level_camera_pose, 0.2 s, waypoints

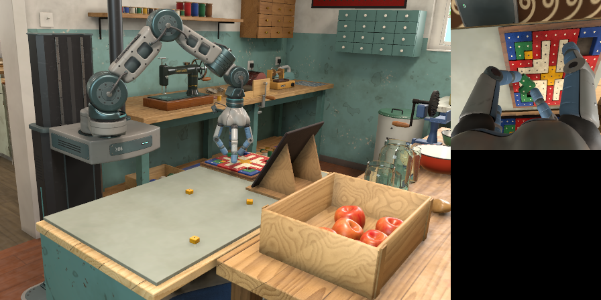R 39 426 1453, -1 100 0, 100 1 3, 32, tips 0 -25 157, 97 0 156, 0 26 157, -98 0 156. Base. Camera 507, 1 28 96, 100 -3 0
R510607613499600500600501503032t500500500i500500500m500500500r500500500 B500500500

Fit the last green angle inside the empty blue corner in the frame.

R511607620499600500598501520017t500506497m500490496
